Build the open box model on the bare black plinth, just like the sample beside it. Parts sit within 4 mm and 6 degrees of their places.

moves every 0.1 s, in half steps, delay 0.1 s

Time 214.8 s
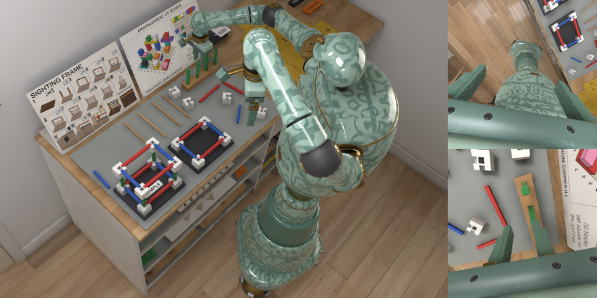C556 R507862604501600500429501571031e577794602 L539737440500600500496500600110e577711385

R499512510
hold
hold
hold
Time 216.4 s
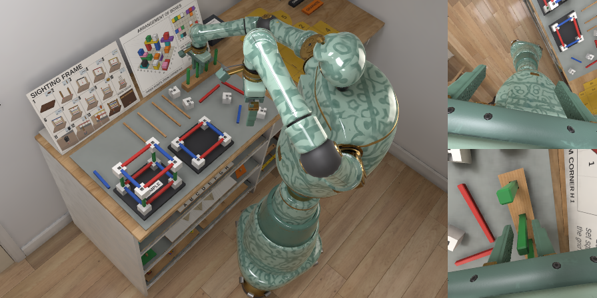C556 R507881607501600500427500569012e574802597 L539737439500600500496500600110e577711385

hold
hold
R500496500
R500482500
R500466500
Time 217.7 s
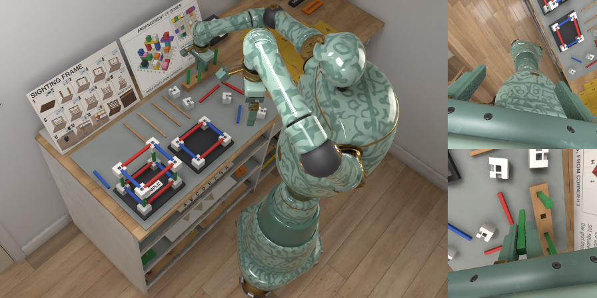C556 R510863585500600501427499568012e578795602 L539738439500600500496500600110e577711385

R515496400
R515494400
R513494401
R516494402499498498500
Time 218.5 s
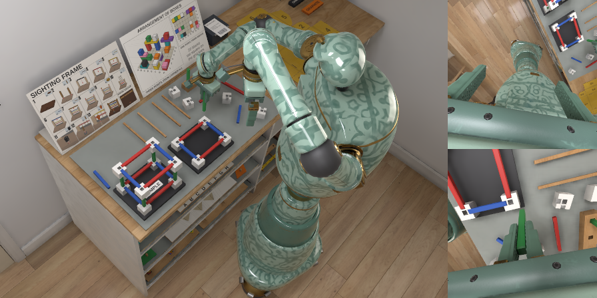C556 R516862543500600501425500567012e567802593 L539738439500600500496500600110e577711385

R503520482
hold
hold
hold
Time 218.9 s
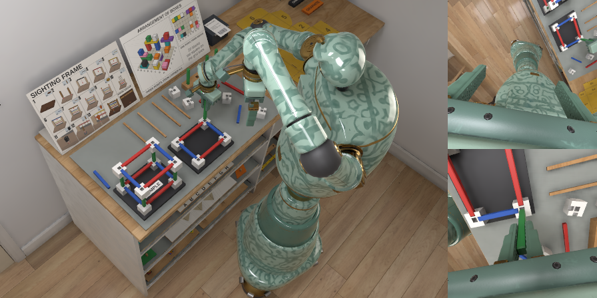C556 R517865540500600501425500567012e566804591 L539737439500600500496500600110e577711385

hold
R503506501
R503514501
R500516500
R500516500498500501500
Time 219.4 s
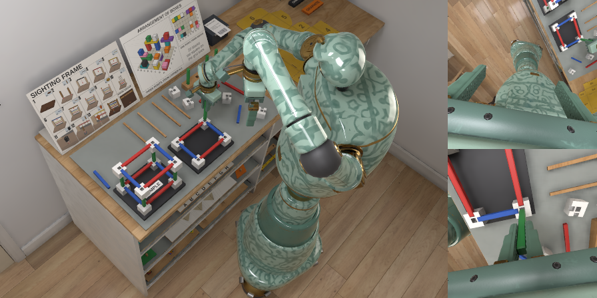C556 R517867540500600501425500567012e566805591 L539737439500600500496500600110e577711385

R502516499
R501518502
R500520500
R502516499
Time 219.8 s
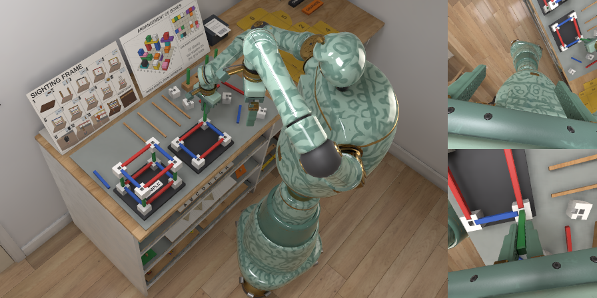C556 R517871540500600500425500567012e567807590 L539737439500600500496500600110e577711385

R502508499
R500502500
hold
hold
R500500500500500500517
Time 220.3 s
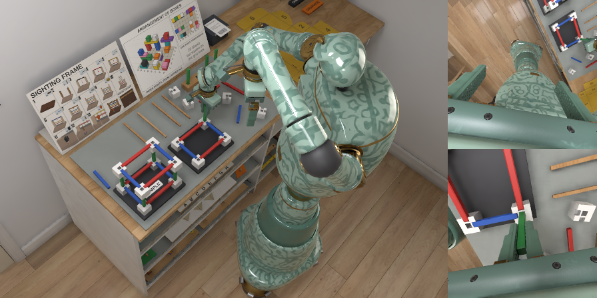C556 R517873540500600500425500567012e567807590 L539737439500600500496500600110e577711385

hold
hold
hold
R502494499
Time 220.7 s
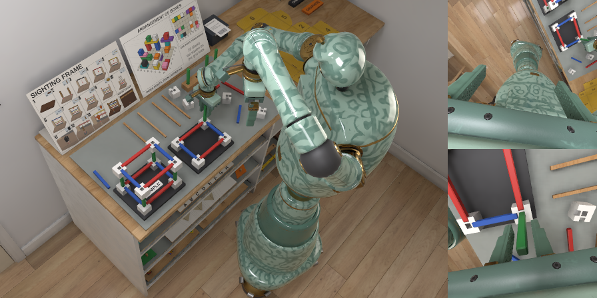C556 R517873540500600500425500567029e567807590 L539737439500600500496500600110e577711385

R502472499
R501446502
R502422511
R503412521
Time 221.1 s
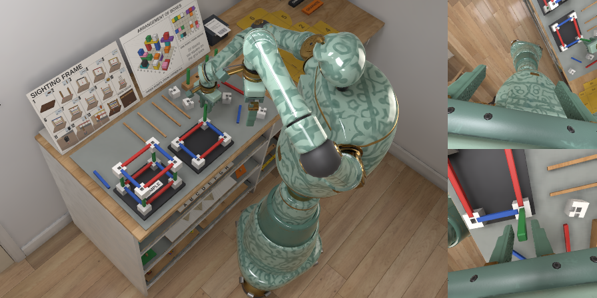C556 R517862541500600500425500567029e567802593 L539738439500600500496500600110e577711385

R508436556
R511468589
R514492604
R514504608
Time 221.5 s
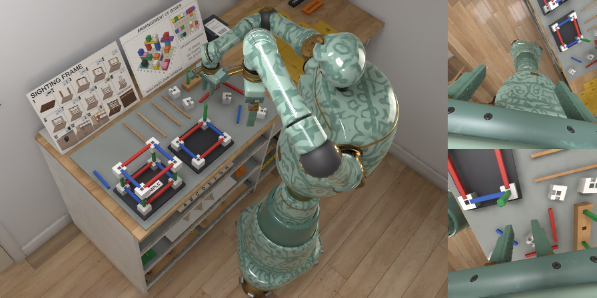C556 R519853558500600500425500567029e576793602 L539737439500600500496500600110e577711384

R514506608502502499500
R513508607
R514510604
R513508607
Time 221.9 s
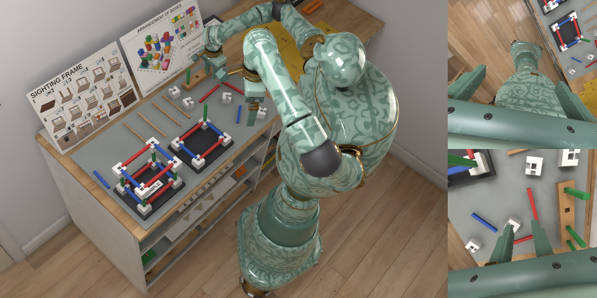C556 R522855581501600500426501567029e587787608 L539738439500600500496500600110e577711384

R513508607
R515508606501502502500
R513508607
R512508605
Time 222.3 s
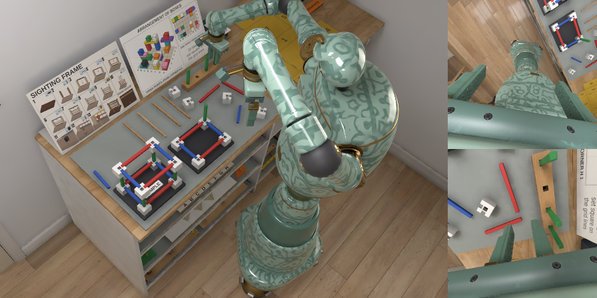C556 R525858608500600500427500568029e593782610 L539737439500600500496500600110e577711384

R513510607
R513514599
R509526574502502499500
R505532544
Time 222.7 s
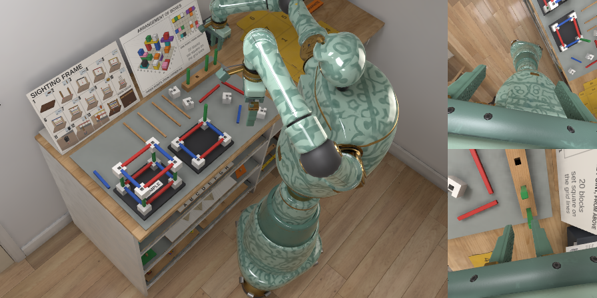C556 R527861626500600500427500568029e593783610 L539737440500600500496500600110e577711384

R502524520
hold
hold
hold
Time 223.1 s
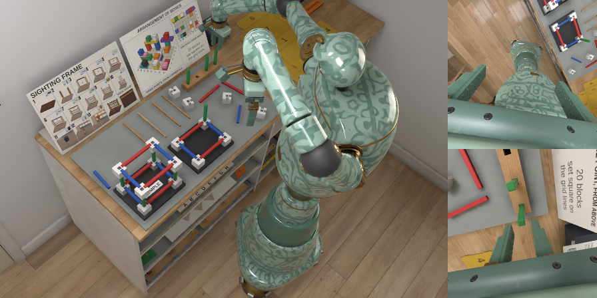C556 R527864629501600500427500569029e592785609 L539737439500600500496500600110e577711385

hold
hold
R501518497500498500500
R501538497
R500552500
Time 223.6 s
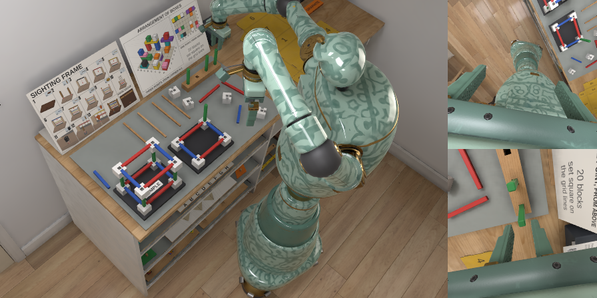C556 R527867628501600500427500568029e591787609 L539737439500600500496500600110e577711385

R500560500
R500554500
R500542500
R502524499
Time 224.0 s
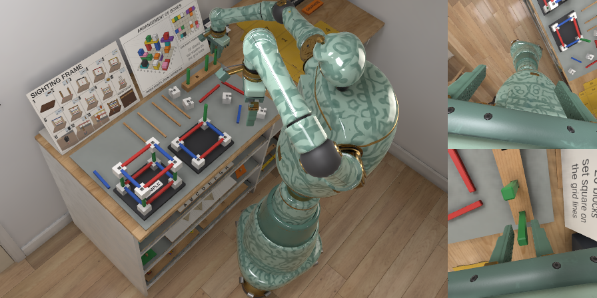C556 R527880628501600500426500568029e588794606 L539737440500600500496500600110e577711385

hold
hold
R500498500500500500472
hold
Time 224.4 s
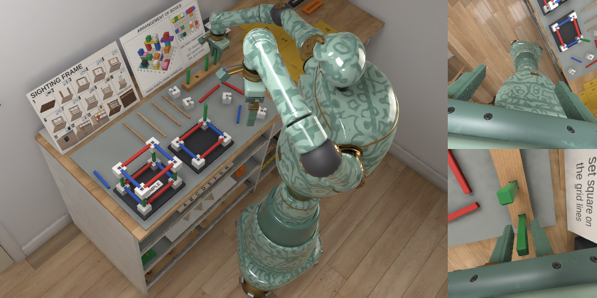C556 R527881628501600501427500568029e587794606 L539737439500600500496500600110e577711385

hold
hold
R502496499
R502482499
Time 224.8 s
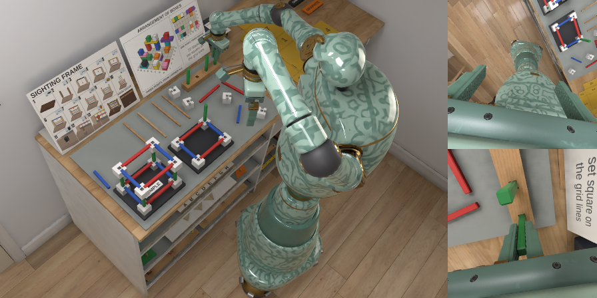C556 R527881628501600500427500568012e587794606 L539737439500600500496500600110e577711385

R500464500
R500444496
R504434484
R506442452
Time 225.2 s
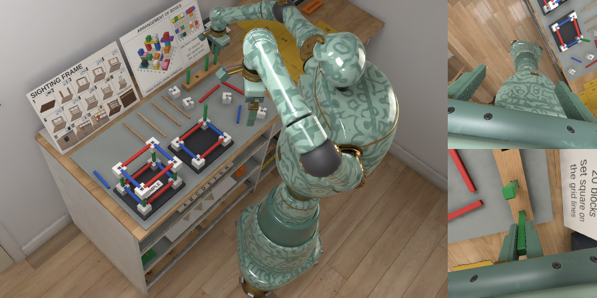C556 R527872628500600501427500568012e591787609 L539737440500600500496500600110e577711385

R509456418
R512474399
R511488395
R511496395
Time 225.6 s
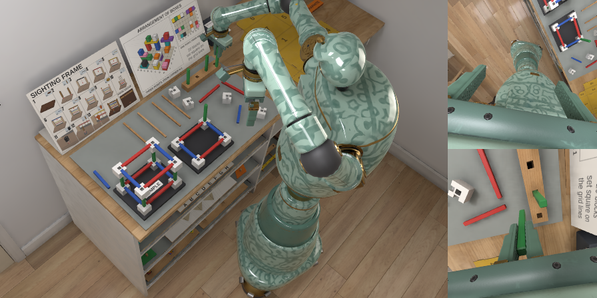C556 R529864610500600501427499568012e596781611 L539737439500600500496500600110e577711385

R511496395
R510496393
R510496393498498501500
R511496395
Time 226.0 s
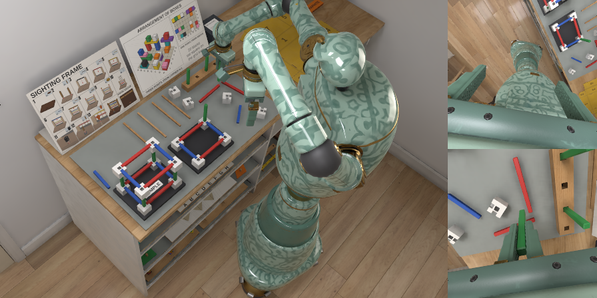C556 R532863586500600501427500568012e594783610 L539737439500600500496500600110e577711385

R511496395
R510496396e463532485
R510496396
R511496395
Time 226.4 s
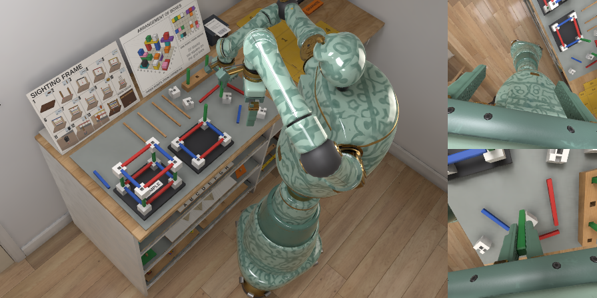C556 R534862563500600501426499567012e587790607 L539737439500600500496500600110e577711385

R511496395
R511496395
R512496392
R511496395
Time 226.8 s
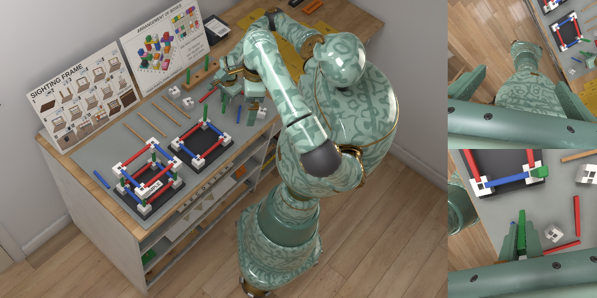C556 R537861540500600501426500567012e574801598 L539737439500600500496500600110e577711385

R510500401
R507516426
R505528455
R505520481497500499500
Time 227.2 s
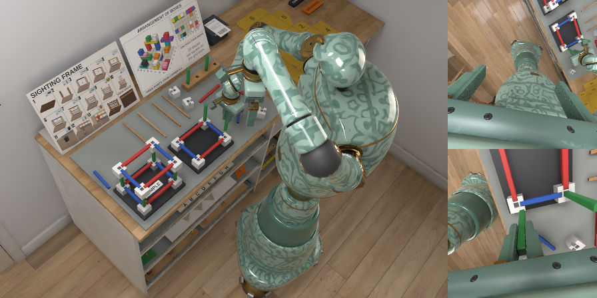C556 R538863521500600501426500567012e564809587 L539738439500600500496500600110e577711385

hold
hold
hold
R500506500
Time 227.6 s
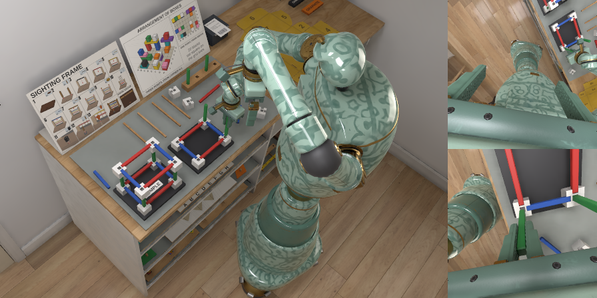C556 R539865520500600500426500567012e565809587 L539737440500600500496500600110e577711385

R500514500
R500516500
R500516500
R500518500
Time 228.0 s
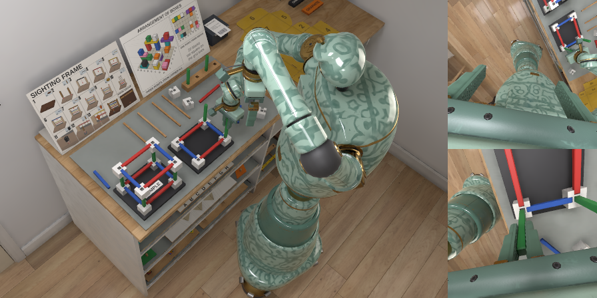C556 R539868520500600500426500567012e565811587 L539737439500600500496500600110e577711385

R500518500
R500518500
R502516499
R502510499
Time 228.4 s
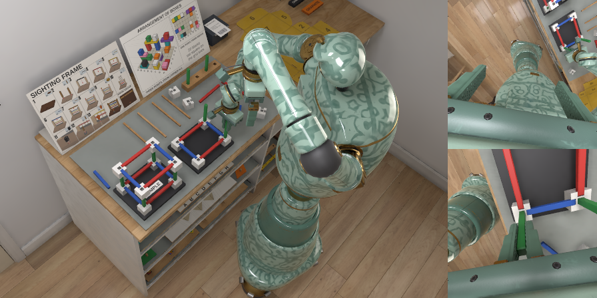C556 R539872520500600500426500567012e566813586 L539737439500600500496500600110e577711385

hold
R500500500
hold
R500500500500500500517
hold
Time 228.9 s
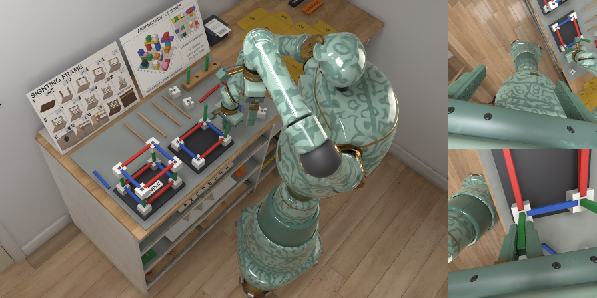C556 R539873520500600500426500567028e567813586 L539738439500600500496500600110e577711385

hold
hold
R502494499
R502472499
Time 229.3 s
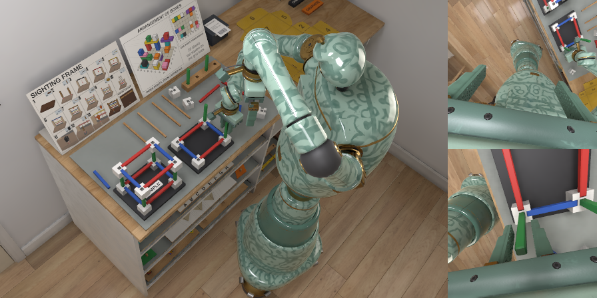C556 R539873520500600500426500567029e566813586 L539737439500600500496500600110e577711385

R501446502
R498424508
R495412522
R488434554
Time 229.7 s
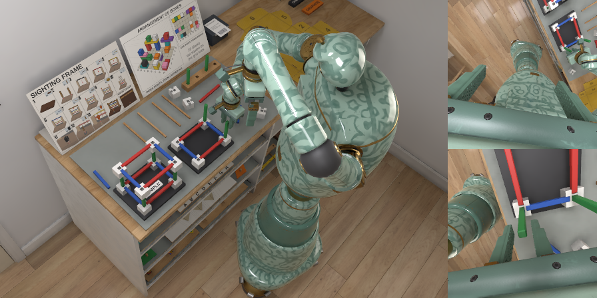C556 R538860521500600500426500567029e564804589 L539738439500600500496500600110e577711385

R483466587
R480490603
R478502607
R477506605
